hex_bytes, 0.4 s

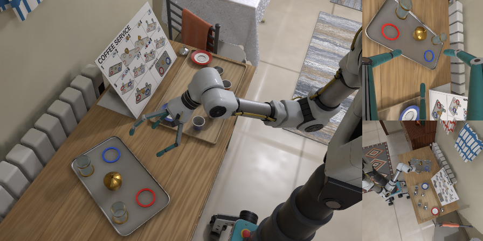R -67 880 580, -60 79 -12, -55 -30 78, 117, tips 0 -65 199, 56 32 199, -56 33 200. Base. Camera 1049, 4 80 60, 100 -5 0

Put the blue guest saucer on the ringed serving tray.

4F8AF85E789C54E99054F800800800800800800800800800800800800
